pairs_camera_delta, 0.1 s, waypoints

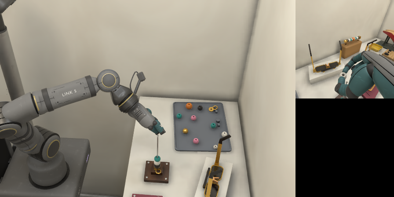R 41 91 1139, 57 46 68, 37 60 -71, 5, tips 15 26 90, 16 49 92, 6 38 52. Base. Camera 1824, 0 -76 -65

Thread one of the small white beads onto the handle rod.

position x=-7 y=+10 z=-1 rotation rx=+0.0 ry=+0.3 rz=+0.9 grip=-5 thumb thumb_x=+0 thumb_y=+6 thumb_z=-2 index index_x=+1 index_y=-6 index_z=-3 middle middle_x=+0 middle_y=+0 middle_z=+0 | base forward=+0 left=+0 turn_left=+0.0
